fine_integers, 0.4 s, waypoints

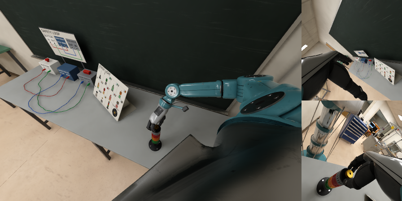R 314 -273 245, 1 0 -100, 1 100 0, 32, tips 15 23 125, 24 70 125, 6 70 125. L 343 -67 979, 21 -1 -98, -98 0 -21, 96, tips 15 12 123, 21 -106 124, 4 -106 125. Base. Camera 76 -48 827, 52 -41 -75, -61 -79 0
31411,-27312,24541,102,31350,-50,3167,1488,2336,12466,2378,7007,12512,644,7000,12535,34274,-6675,97905,-21092,21176,-2364,9600,1519,1197,12310,2119,-10567,12424,408,-10621,12529,0,0,0

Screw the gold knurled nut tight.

31401,-27239,24644,-13175,28511,-79,3217,1477,2350,12465,2373,6975,12507,644,7007,12531,34303,-6646,97896,-21119,21179,-2338,9600,1519,1197,12310,2119,-10567,12424,408,-10621,12529,-7,-4,-2
